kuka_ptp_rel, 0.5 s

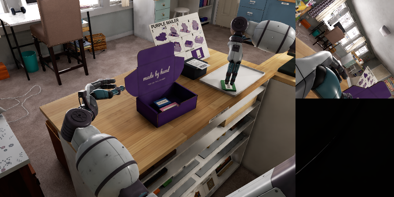R joints 50 55 -31 90 99 -101 -91, 587 -393 67, 0 1 -100, -42 91 1, 111, tips 21 -8 153, 30 124 155, 6 123 155. L joints 36 27 -1 86 100 -60 25, 760 218 179, -5 -100 -5, -100 5 8, 40, tips 21 -28 153, 30 -88 154, 6 -88 154. Torso joints 531. Base. Camera 105 647 652, 61 -56 -57, -68 -74 0

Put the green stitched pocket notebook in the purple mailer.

R: PTP_REL {A1 2.67, A2 0.24, A3 -7.44, A4 -2.34, A5 -0.24, A6 -2.25, A7 -12.07}
R: GRIP(110.4)
L: PTP_REL {A1 -0.10, A2 -0.03, A3 0.00, A4 -0.09, A5 0.02, A6 -0.01, A7 -0.10}
L: GRIP(40.4)
